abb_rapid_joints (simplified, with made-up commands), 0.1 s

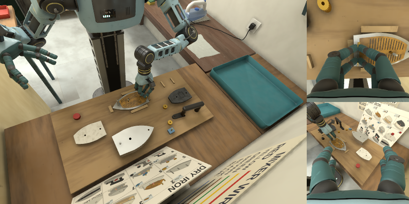R joints -28 27 70 137 -73 93 -132, 316 -359 1090, 66 57 -48, 68 -73 7, 112, tips 19 -66 131, 19 66 131, -19 66 131, -19 -66 131. L joints 52 23 -77 110 -135 94 -11, 403 16 853, 21 -3 -98, -1 -100 3, 0, tips 19 6 130, 19 -6 130, -19 -6 130, -19 6 130. Torso joints 711. Base. Camera 803 -249 1507, -42 36 -83, 49 86 13
T_ROB_R: MoveAbsJ [-28.5,26.8,70.2,137.0,-73.1,93.0,-132.3], v10, fine, tool0;
T_ROB_R: g_MoveTo 111.7;
T_ROB_R: Set_thumb [18.6,-65.9,131.2];
T_ROB_R: Set_index [18.6,65.7,131.2];
T_ROB_R: Set_middle [-18.6,65.7,131.2];
T_ROB_R: Set_ring [-18.6,-65.7,131.2];
T_ROB_L: MoveAbsJ [52.2,23.4,-77.0,110.0,-135.1,93.7,-11.3], v10, fine, tool0;
T_ROB_L: g_MoveTo 0.0;
T_ROB_L: Set_thumb [18.6,6.0,130.2];
T_ROB_L: Set_index [18.6,-6.2,130.4];
T_ROB_L: Set_middle [-18.6,-6.2,130.4];
T_ROB_L: Set_ring [-18.6,6.1,130.3];
Set_torso [710.7];
Set_base [0.0,0.0,0.0];

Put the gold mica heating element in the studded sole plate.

T_ROB_L: MoveAbsJ [52.1,23.3,-77.2,109.8,-135.4,93.4,-11.3], v20, fine, tool0;
T_ROB_L: g_MoveTo 0.2;
T_ROB_L: Set_thumb [18.6,-7.8,122.7];
T_ROB_L: Set_index [18.6,15.1,117.7];
T_ROB_L: Set_middle [-18.6,15.5,117.6];
T_ROB_L: Set_ring [-18.6,-15.6,117.6];
Set_base [0.0,0.1,0.0];
